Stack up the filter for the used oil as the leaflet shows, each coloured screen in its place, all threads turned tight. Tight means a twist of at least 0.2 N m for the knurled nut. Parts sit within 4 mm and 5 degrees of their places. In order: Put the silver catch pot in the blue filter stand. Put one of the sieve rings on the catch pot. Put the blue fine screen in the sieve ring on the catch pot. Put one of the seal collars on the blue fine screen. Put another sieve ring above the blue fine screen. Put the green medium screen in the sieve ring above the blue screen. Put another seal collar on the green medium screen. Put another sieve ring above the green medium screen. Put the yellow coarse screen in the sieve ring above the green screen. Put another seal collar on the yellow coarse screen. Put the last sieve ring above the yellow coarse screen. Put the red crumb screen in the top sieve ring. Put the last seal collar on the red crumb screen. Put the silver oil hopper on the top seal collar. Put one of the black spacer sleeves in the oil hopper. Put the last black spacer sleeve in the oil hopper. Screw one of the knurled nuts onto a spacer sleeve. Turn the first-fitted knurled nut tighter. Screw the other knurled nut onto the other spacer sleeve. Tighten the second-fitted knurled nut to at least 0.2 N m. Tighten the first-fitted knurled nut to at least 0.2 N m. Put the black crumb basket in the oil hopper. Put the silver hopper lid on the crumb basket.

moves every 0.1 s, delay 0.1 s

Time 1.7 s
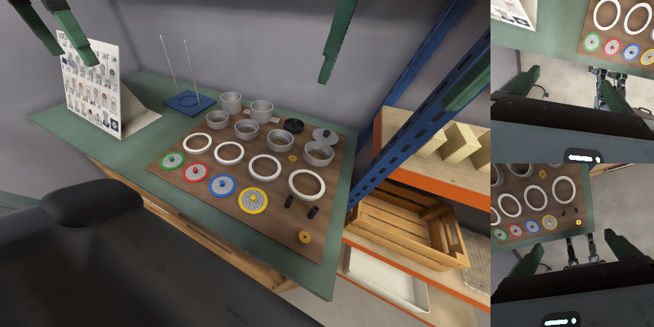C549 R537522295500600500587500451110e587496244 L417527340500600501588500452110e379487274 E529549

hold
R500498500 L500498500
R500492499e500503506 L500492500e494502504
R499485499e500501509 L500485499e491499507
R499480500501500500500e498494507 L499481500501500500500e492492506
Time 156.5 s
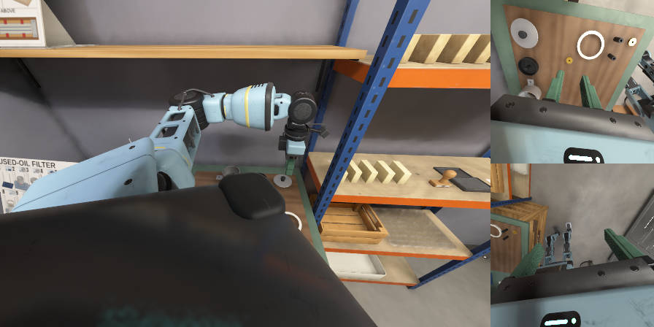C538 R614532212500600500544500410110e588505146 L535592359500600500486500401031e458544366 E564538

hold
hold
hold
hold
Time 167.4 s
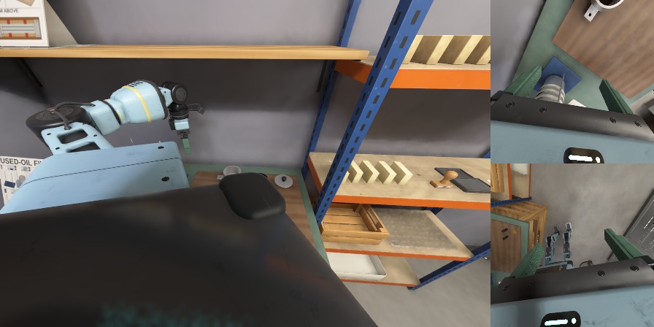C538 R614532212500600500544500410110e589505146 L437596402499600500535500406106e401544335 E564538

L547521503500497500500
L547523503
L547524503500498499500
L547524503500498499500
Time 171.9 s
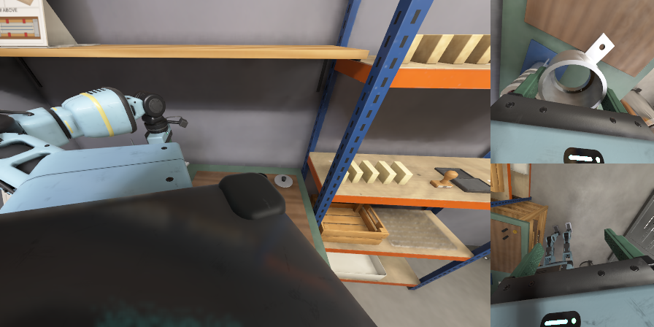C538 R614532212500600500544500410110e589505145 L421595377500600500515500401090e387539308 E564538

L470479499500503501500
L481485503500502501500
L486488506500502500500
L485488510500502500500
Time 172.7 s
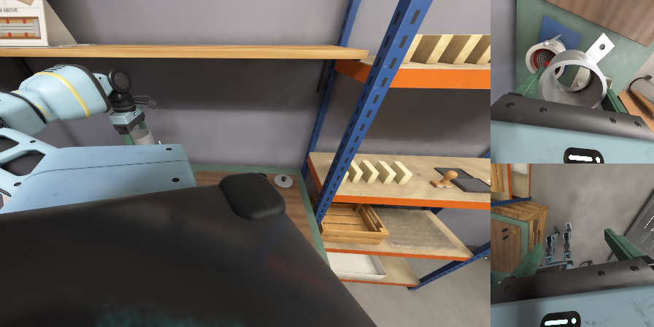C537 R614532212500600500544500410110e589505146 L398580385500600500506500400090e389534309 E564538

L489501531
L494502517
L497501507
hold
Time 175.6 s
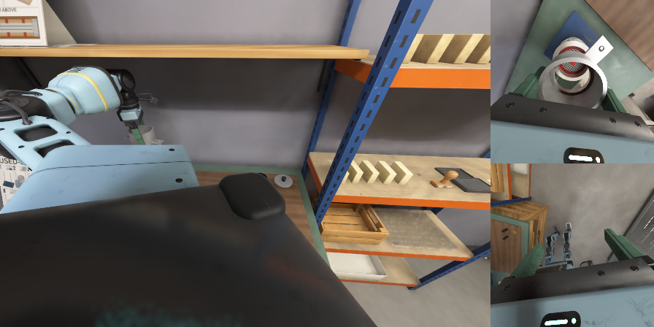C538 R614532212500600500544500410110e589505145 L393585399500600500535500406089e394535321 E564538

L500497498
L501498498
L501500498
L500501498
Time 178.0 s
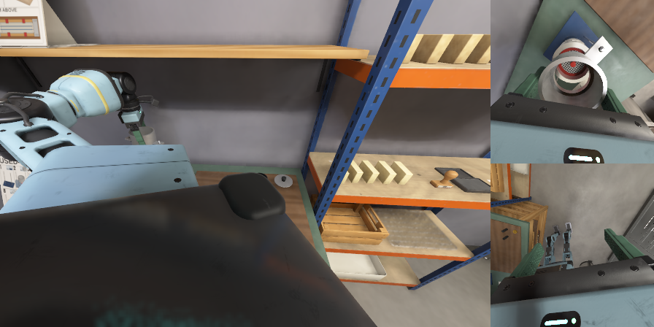C538 R614532212500600500544500410110e589505145 L393587399500600501535501406089e393536321 E564538

L500507499499501501500
L500506499
L500507499
L500499500500500500500
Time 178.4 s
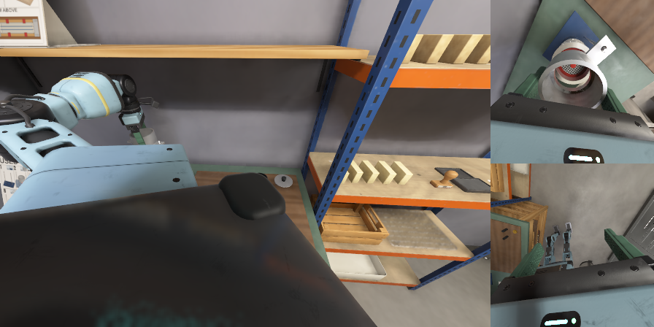C538 R614532212500600500544500410110e589505146 L393588399501600501535500406089e393537322 E564538

L500499499499501500500
hold
L501500499500501501500
hold
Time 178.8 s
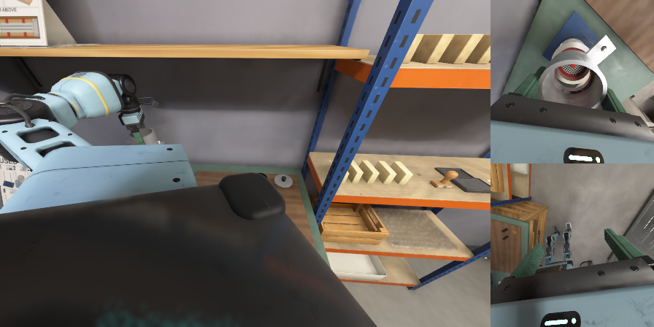C538 R614532212500600500544500410110e589505145 L393588399501600500535500406089e393537321 E564538

hold
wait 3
L500500501
hold
L499500501
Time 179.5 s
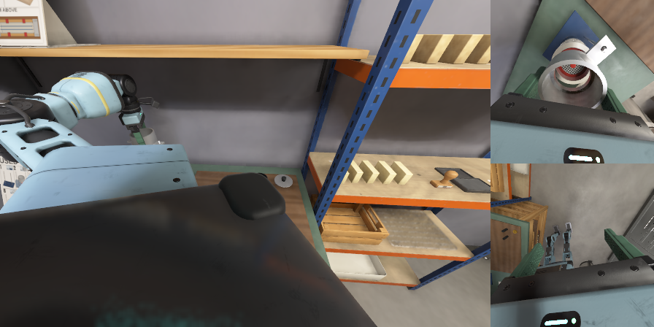C538 R614532212500600500544500410110e589505145 L393588399501600501535500406089e394537322 E564538

hold
L499501499
L500501498
L501501498
L502501499
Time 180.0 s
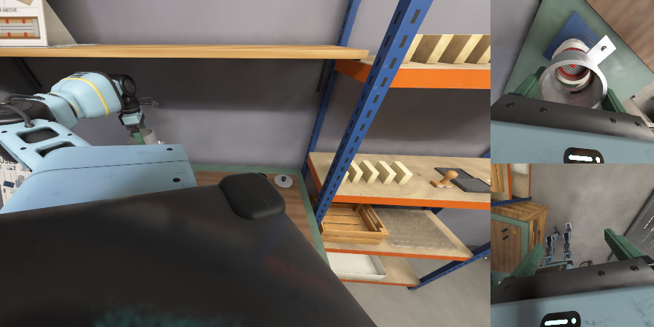C538 R614532212500600500544500410110e589505145 L392588399501600501535501406089e393537321 E564538

L502500500
L502500501
L501500502
L500501502
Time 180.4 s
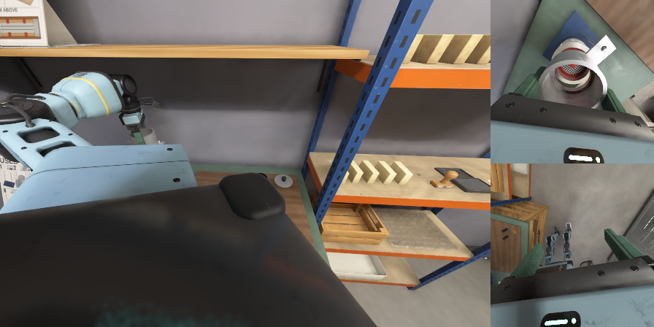C538 R614532212500600500544500410110e589505146 L393588399501600500535500406089e394537322 E564538

L500501501
hold
L501501500
hold
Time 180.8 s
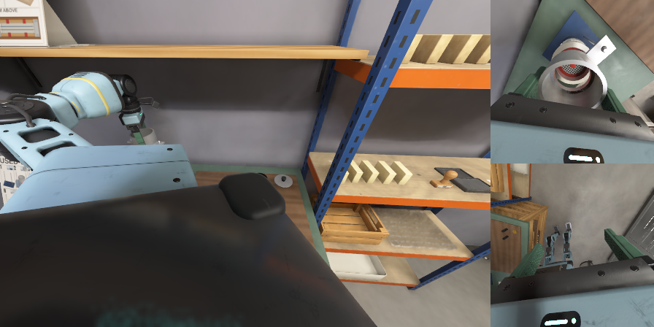C537 R614532212500600500544500410110e589505146 L393588399501600500535500406089e394537322 E564538

hold
L500499500500500500500
hold
L499499500500501501500
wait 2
L499501501
L499504500
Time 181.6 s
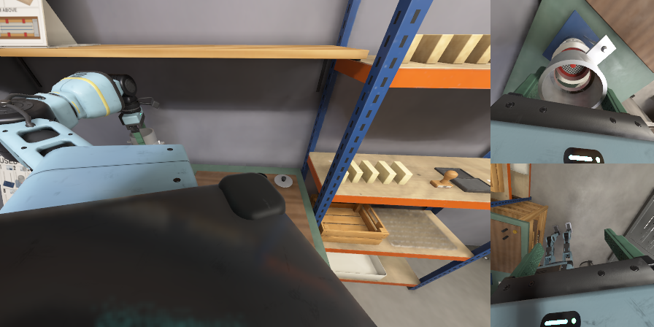C538 R614532212500600500544500410110e589505145 L392588399500600500535500406089e393536322 E564538

L499506500
L500500500
L499500500
hold
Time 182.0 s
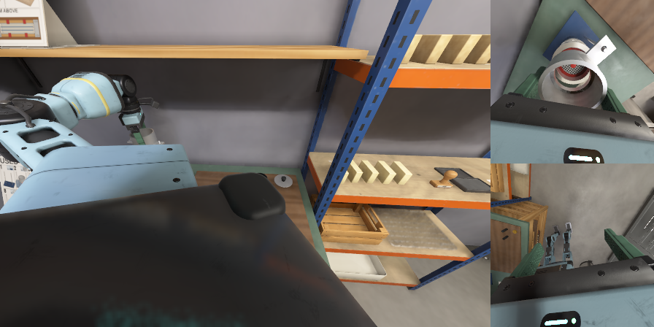C537 R614532212500600500544500410110e589505146 L392588399500600501535500406089e393537322 E564538

hold
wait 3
L500499500
L500498501
hold
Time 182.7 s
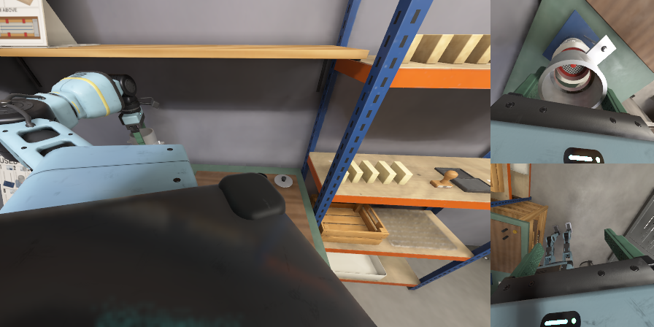C538 R614532212500600500544500410110e589505145 L392588399500600500535500406089e394536322 E564538

L501499501
L501501501
L501503500
L501506500
L500499501
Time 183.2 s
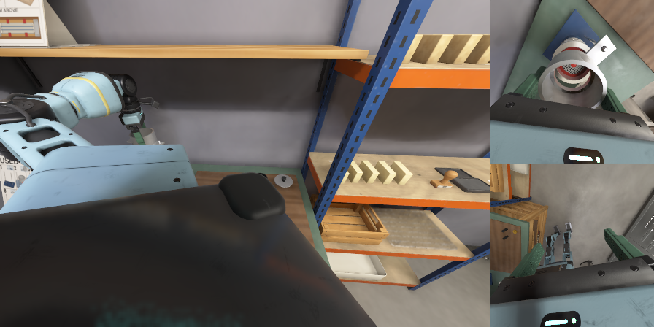C537 R614532212500600500544500410110e589505146 L392588399500600500535500406089e394537322 E564538

L501499501
hold
hold
hold
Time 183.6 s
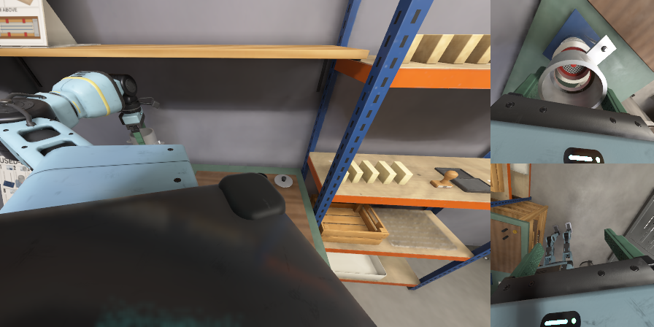C538 R614532212500600500544500410110e589505146 L392588399500600500535500406089e394536322 E564538

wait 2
L502498500
L502498500500500500500
hold
L501499501500499500500
L501500500
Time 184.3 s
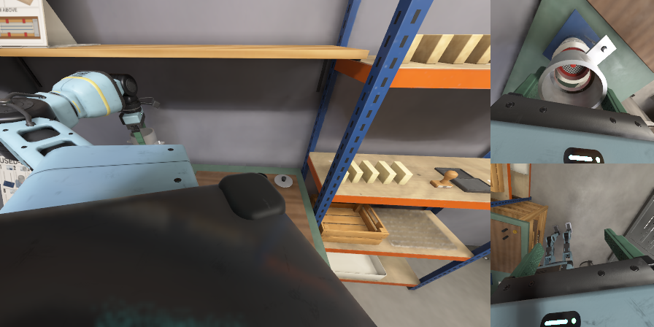C538 R614532212500600500544500410110e589505145 L393588399499600500536500407089e394536322 E564538

L501501500
L501502500
L501503500
L500499500
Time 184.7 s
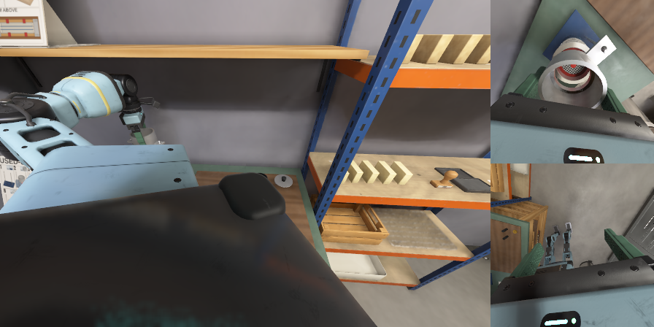C538 R614532212500600500544500410110e589505146 L393588399500600500536500407089e394536322 E564538

hold
hold
hold
hold
hold
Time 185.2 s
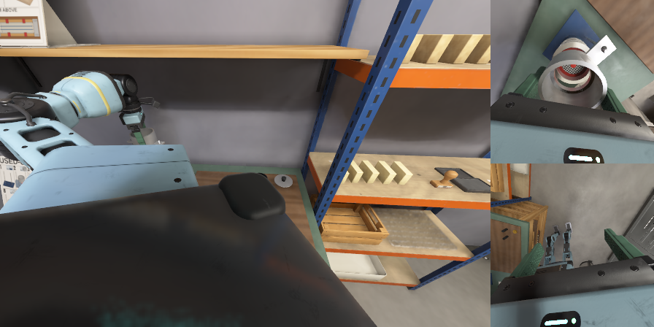C538 R614532212500600500544500410110e589505145 L393588399499600500536500407089e394536322 E564538

hold
L500500500
L500500499
L500501499
L500501499500500500500
hold
L499501499
hold
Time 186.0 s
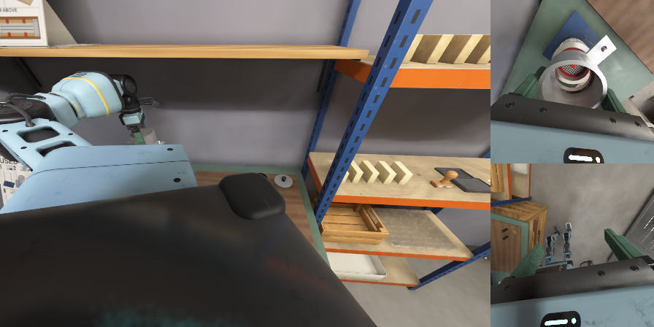C538 R614532212500600500544500410110e589505146 L392588399500600500536500407089e393536322 E564538

hold
L499500500
hold
hold
L500501500
hold
hold
hold
L500500500
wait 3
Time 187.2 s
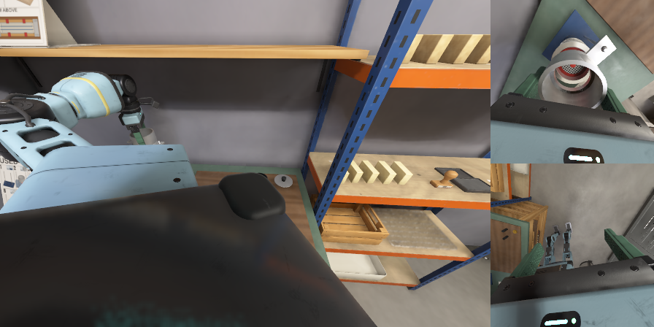C538 R614532212500600500544500410110e589505146 L392588399501600500536500407089e394536322 E564538

hold
L500501501
hold
L500500501
hold
L500501501
L500500500500499500500
L500499500
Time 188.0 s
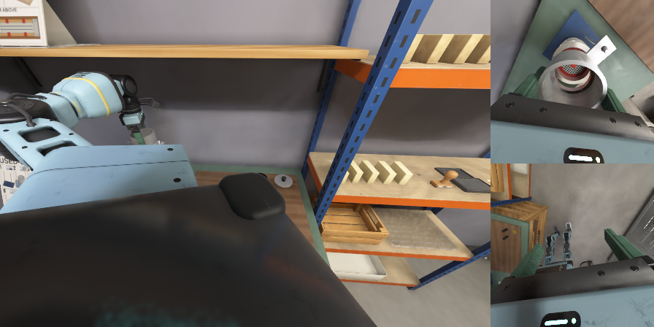C538 R614532212500600500544500410110e589505145 L392589399500600500536500407089e394536322 E564538

L500500500
L500501500
L500501500
hold
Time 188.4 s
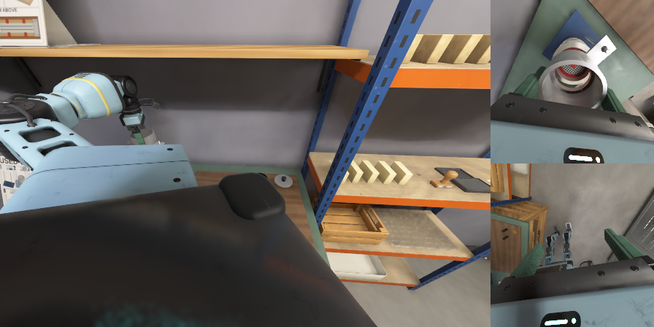C538 R614532212500600500544500410110e589505145 L392589399500600500537500407089e394537322 E564538

L500500500
L500501500
L500501500
hold
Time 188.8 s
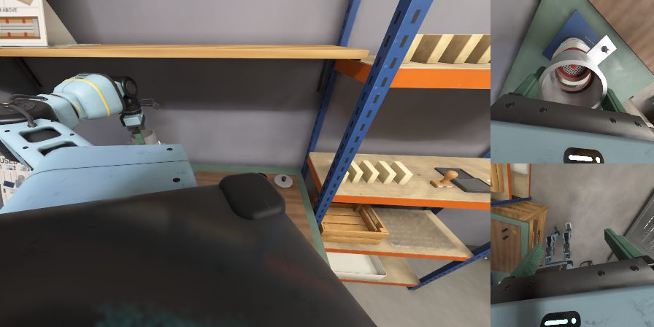C538 R614532212500600500544500410110e589505145 L392590399500600500537500407089e394537322 E564538

L500500500
hold
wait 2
L501501499
L501503499
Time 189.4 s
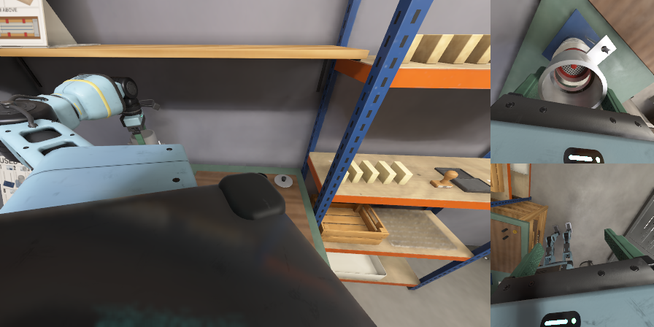C538 R614532212500600500544500410110e589505145 L392590399500600500537500407089e394537322 E564538

L500504499
L500505499
L500505499
L500504500
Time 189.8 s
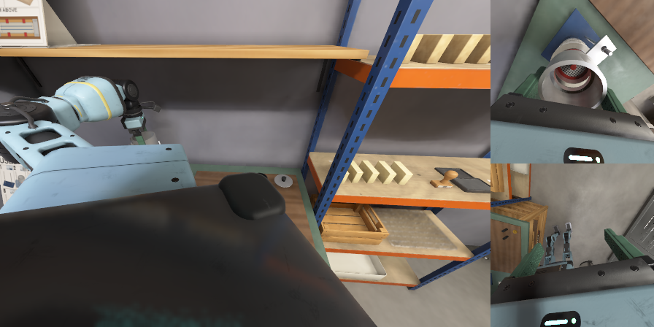C538 R614532212500600500544500410110e589505145 L392593399500600500537500407089e393538322 E564538

L500504500
L500505500
L500504499
L500504499
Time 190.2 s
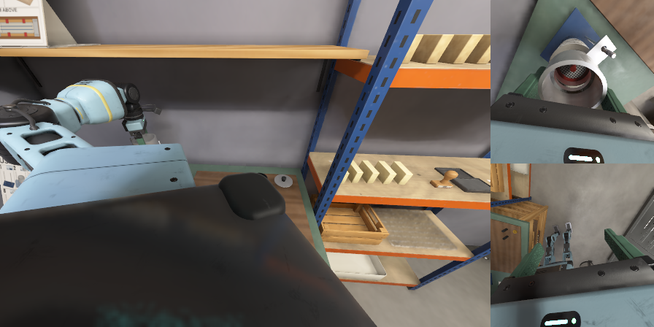C538 R614532212500600500544500410110e589505145 L392595399500600500537500407089e393539322 E564538

L500504499
L500505500
L500504500
L501504500
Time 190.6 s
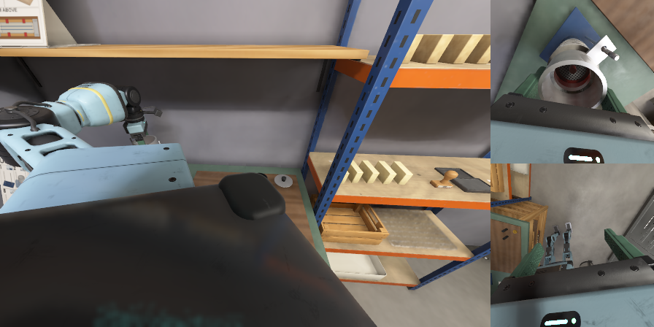C538 R614532212500600500544500410110e589505145 L392597399500600500537500407089e393540322 E564538

L501503500
L500503500
L500503499
L500502499
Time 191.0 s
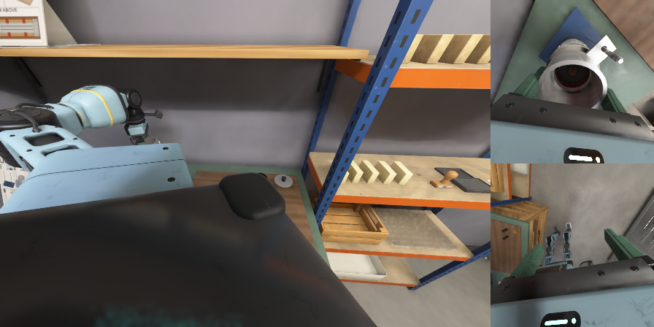C538 R614532212500600500544500410110e589505145 L392599399500600500537500407089e393540322 E564538

L500501500
L500501500
hold
hold
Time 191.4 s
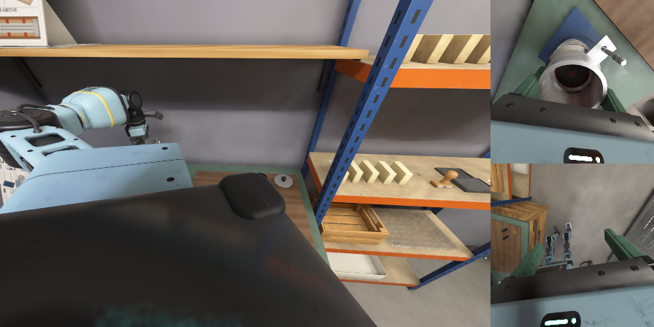C538 R614532212500600500544500410110e589505145 L392600399500600500537500407089e393541322 E564538

L500501500500501500517
hold
L500500500500500500500
L500500500
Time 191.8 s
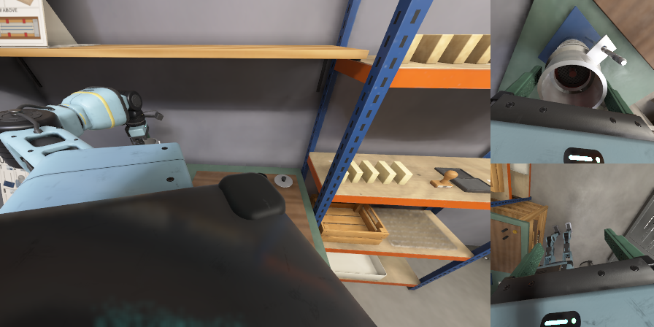C538 R614532212500600500544500410110e589505146 L392601399500600500536500407104e393541322 E564538

L500499499
L500490499
L500479500
L500465500
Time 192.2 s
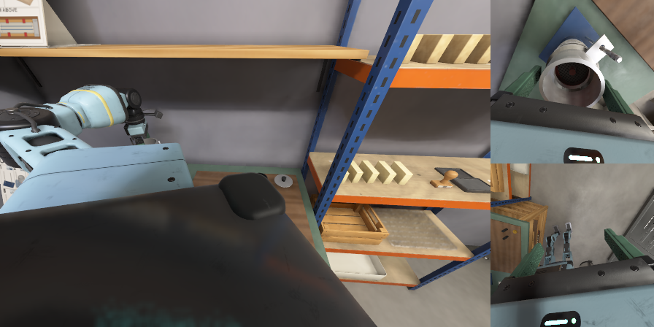C538 R614532212500600500544500410110e589505145 L392597399500600500537500407106e393540322 E564538

L500457499
L503463492
L507476482
L513488468
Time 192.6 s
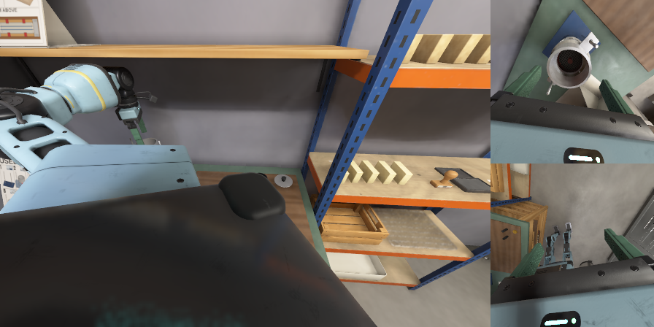C538 R614532212500600500544500410110e589505145 L393582396500600500537500407106e393534320 E564538

L520497458500500500460
L531501462500498500460
L542503473499496499460
L550504486499495499460
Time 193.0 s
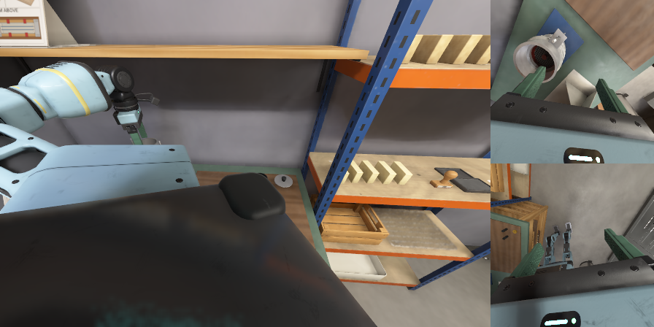C537 R614532212500600500544500410110e589505146 L405580381499600501539501408085e388531307 E564538

L554504496499494499460
L555505500499494499467e507499521
L553504500500494500500e509500524
L553504500500494500500
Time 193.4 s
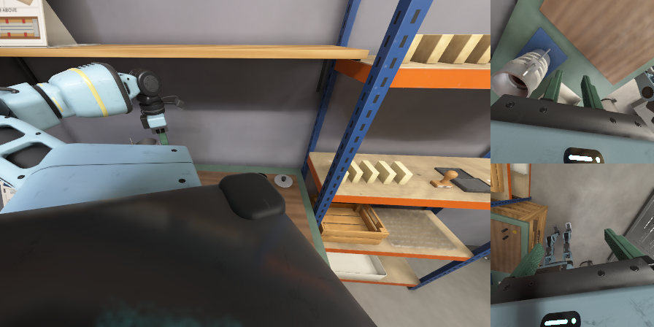C538 R614532212500600500544500410110e589505145 L425581379500600500546500411035e390530310 E564538

L553504500500494499500
L553504500500493499500
L552504499500493499500
L553505497500494499500e520505533
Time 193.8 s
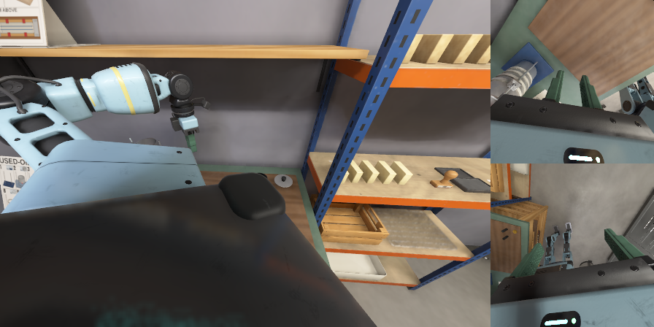C538 R614532212500600500544500410110e589505146 L451583379499600501555501417030e396529323 E564538

L553505495500494500500e523508535
L552506492500494500500
L551508488500494499500
L549510483500494499500
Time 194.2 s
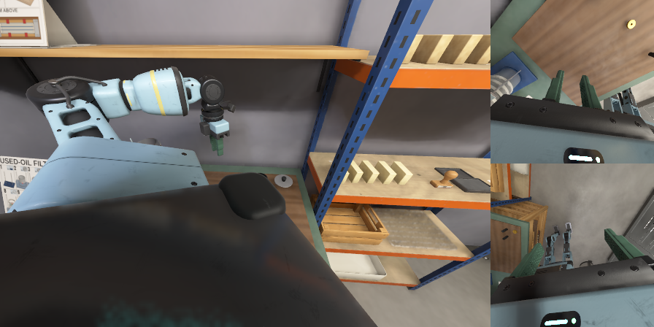C538 R614532212500600500544500410110e589505146 L475586377500600501563501422030e406531338 E564538

L547511479500494500500
L544511476499493500500
L543513472499493499500
L540514468500494499500
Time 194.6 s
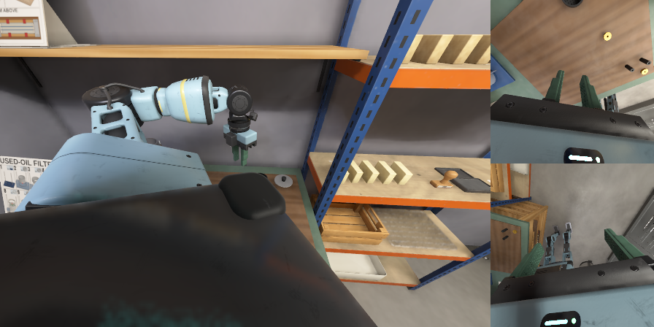C538 R614532212500600500544500410110e589505146 L496591367500600500570500429030e419537351 E564538

L536514465500494500500
L534515462500494500500
L532515461500494499500
L530516461500494500500
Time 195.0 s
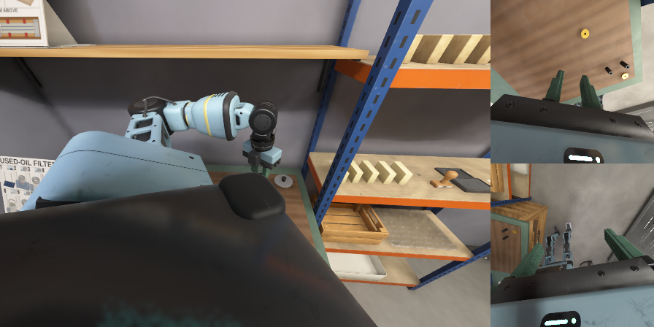C538 R614532212500600500544500410110e589505146 L512598351500600500577500436030e434547360 E564538

L530516460500493500500
L530516460500493500500e547526508
L530518460499494500500
L528523464499495499500
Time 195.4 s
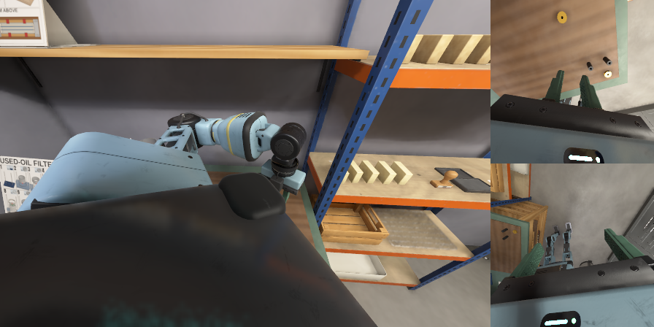C538 R614532212500600500544500410110e589505146 L526605334500600501583501444030e454560365 E564538

L524532469500495499500
L516538479
L508540489
L502531496499500500500
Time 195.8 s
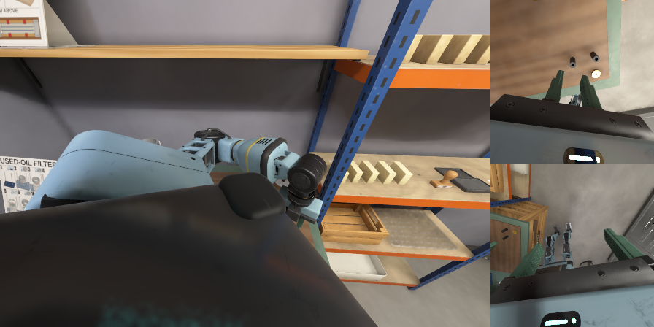C538 R614532212500600500544500410110e589505146 L535620322500600501586501448030e470571364 E564538

L500519499
L500509500
hold
hold
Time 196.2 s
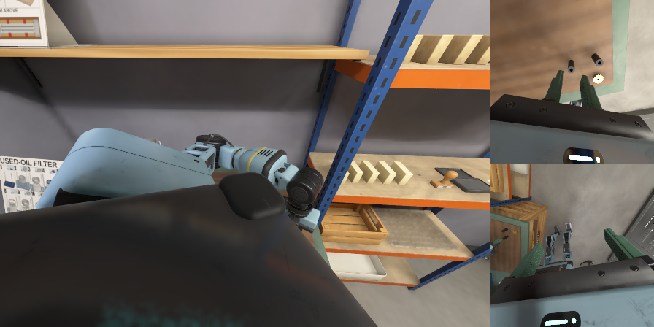C538 R614532212500600500544500410110e589505146 L535628322500600500586500448030e470576362 E564538

hold
Le501491503
Le503484505
Le503482505
Le503483504
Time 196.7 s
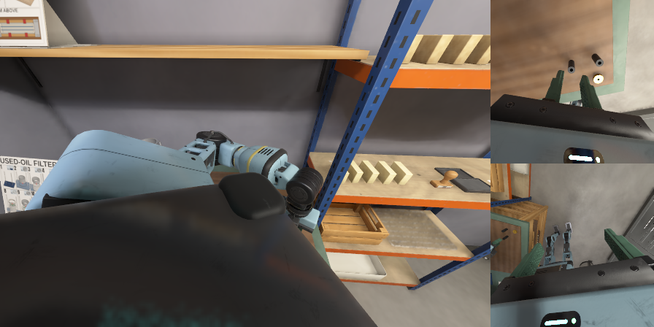C538 R614532212500600500544500410110e589505146 L535627322500600500586500448030e471572363 E564538

Le503483504
L499500500e504484503
Le504484503
Le504483502
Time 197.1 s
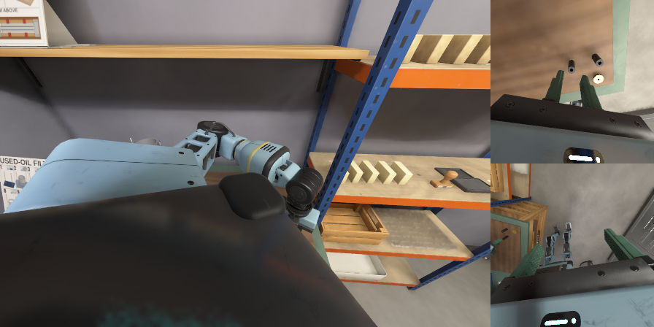C538 R614532212500600500544500410110e589506146 L535627322500600500586500448030e472565365 E564538

Le505485501
Le505484501
Le505486501
hold
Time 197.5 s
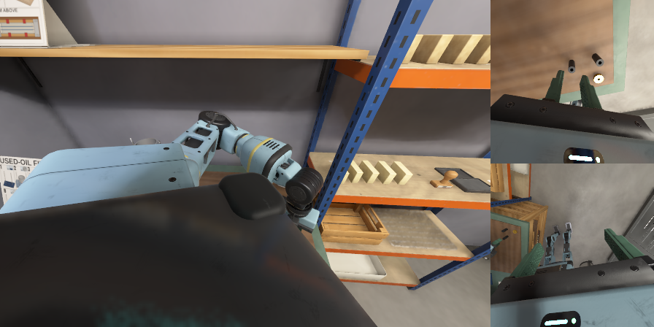C538 R614532212500600500544500410110e589505146 L535627322500600500586500448030e474557366 E564538

hold
hold
hold
L499511500
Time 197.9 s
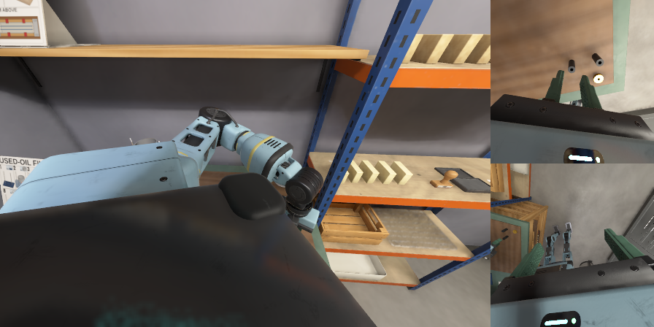C538 R614532212500600500544500410110e589505145 L535627322500600500586500448030e474555366 E564538

L499524499
L499535499
L500539500
L500531500
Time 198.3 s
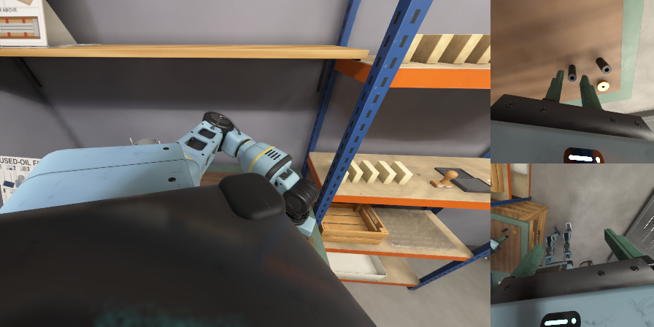C538 R614532212500600500544500410110e589505146 L535639321500600500586500448030e476559365 E564538

L500519500
L500509500
hold
hold
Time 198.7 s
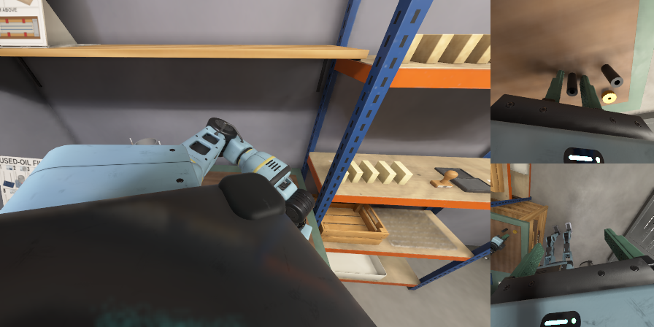C538 R614532212500600500544500410110e589505145 L535646321500600500586500448030e477564364 E564538

L500499500500500500479
Le501496500
hold
hold
L499499500
